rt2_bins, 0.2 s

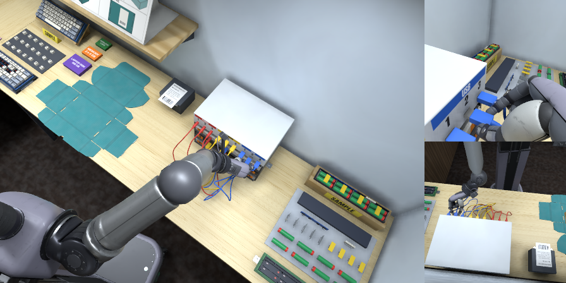R 513 -445 188, 63 -18 -75, -26 -97 2, 5, tips 12 27 104, 13 51 105, 5 38 53, -8 36 47. Base. Camera 81 -424 1130, 44 12 -89, 36 -93 5

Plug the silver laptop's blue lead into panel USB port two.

0 128 128 128 128 128 128 255 128 128 128 128 128 128 128 128 128 128 128 128 128 128 128
